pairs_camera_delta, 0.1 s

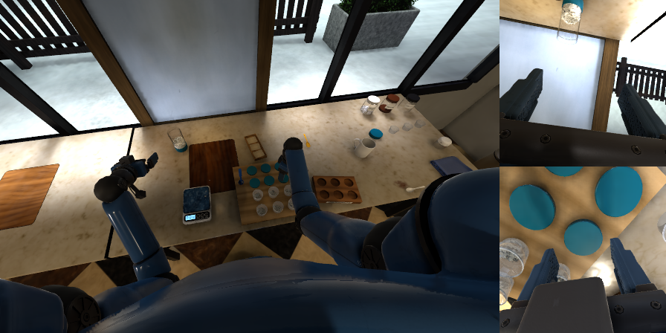R 183 35 951, 1 54 84, 57 -69 44, 67. L -422 -30 709, -15 -42 90, -98 16 -10, 94. Base. Head -10 57. Camera 894, 0 -54 -84

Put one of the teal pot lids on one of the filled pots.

R: position x=+0 y=+15 z=+23 rotation rx=+0.0 ry=+0.0 rz=+0.1 | L: position x=+0 y=+0 z=+0 | base forward=+0 left=+0 turn_left=+0.0 | head pan=+0.0 tilt=-0.1
